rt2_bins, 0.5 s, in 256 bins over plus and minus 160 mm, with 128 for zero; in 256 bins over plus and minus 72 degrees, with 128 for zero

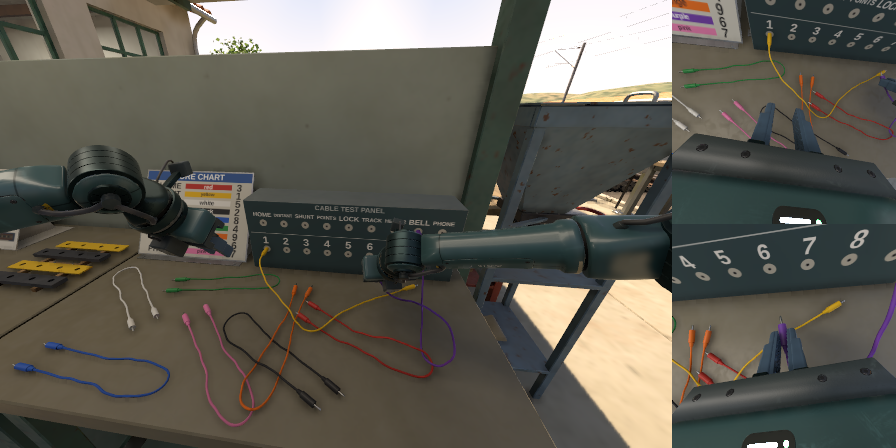R 594 -44 98, 65 9 -76, 16 -99 2, 11. L 477 280 228, 59 -11 -80, -18 -98 0, 26. Base. Camera 120 10 465, 90 11 -43, 12 -99 0

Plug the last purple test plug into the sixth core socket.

0 164 141 136 128 128 116 255 128 128 128 128 128 128 194 128 128 128
